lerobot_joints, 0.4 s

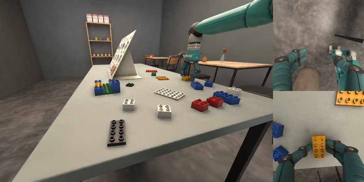R joints 86 83 -54 58 90 -86 7, 574 -553 19, 0 -1 -100, 99 -17 0, 37, tips 0 -26 145, 12 27 146, -12 28 146. L joints 136 125 -83 131 -66 100 -52, 331 391 195, 0 0 -100, 0 -100 0, 60, tips 0 39 145, 12 -38 147, -12 -38 147. Torso joints 309. Base. Camera 171 -39 150, 85 -39 -35, -42 -91 0
{"right_j1.pos": 86.2, "right_j2.pos": 82.5, "right_j3.pos": -54.0, "right_j4.pos": 58.3, "right_j5.pos": 90.4, "right_j6.pos": -86.4, "right_j7.pos": 6.8, "right_grip.pos": 29, "right_thumb_x.pos": 0.0, "right_thumb_y.pos": -26.4, "right_thumb_z.pos": 144.6, "right_index_x.pos": 11.5, "right_index_y.pos": 27.1, "right_index_z.pos": 146.2, "right_middle_x.pos": -11.5, "right_middle_y.pos": 28.2, "right_middle_z.pos": 145.8, "left_j1.pos": 136.3, "left_j2.pos": 124.6, "left_j3.pos": -82.7, "left_j4.pos": 131.5, "left_j5.pos": -66.3, "left_j6.pos": 100.5, "left_j7.pos": -52.0, "left_grip.pos": 48, "left_thumb_x.pos": 0.0, "left_thumb_y.pos": 39.3, "left_thumb_z.pos": 145.3, "left_index_x.pos": 11.5, "left_index_y.pos": -38.2, "left_index_z.pos": 146.6, "left_middle_x.pos": -11.5, "left_middle_y.pos": -38.2, "left_middle_z.pos": 146.6, "t1.pos": 308.9, "forward.pos": 0.0, "left.pos": 0.0, "turn_left.pos": 0.0}

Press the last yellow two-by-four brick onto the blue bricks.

{"right_j1.pos": 86.5, "right_j2.pos": 82.1, "right_j3.pos": -54.0, "right_j4.pos": 57.6, "right_j5.pos": 90.2, "right_j6.pos": -86.5, "right_j7.pos": 6.6, "right_grip.pos": 20, "right_thumb_x.pos": 0.0, "right_thumb_y.pos": -23.1, "right_thumb_z.pos": 145.2, "right_index_x.pos": 11.5, "right_index_y.pos": 23.2, "right_index_z.pos": 146.6, "right_middle_x.pos": -11.5, "right_middle_y.pos": 23.2, "right_middle_z.pos": 146.3, "left_j1.pos": 136.2, "left_j2.pos": 124.6, "left_j3.pos": -82.7, "left_j4.pos": 131.5, "left_j5.pos": -66.3, "left_j6.pos": 100.5, "left_j7.pos": -52.0, "left_grip.pos": 48, "left_thumb_x.pos": 0.0, "left_thumb_y.pos": 39.1, "left_thumb_z.pos": 145.4, "left_index_x.pos": 11.5, "left_index_y.pos": -38.9, "left_index_z.pos": 146.5, "left_middle_x.pos": -11.5, "left_middle_y.pos": -38.9, "left_middle_z.pos": 146.5, "t1.pos": 308.8, "forward.pos": 0.0, "left.pos": -0.3, "turn_left.pos": 0.0}
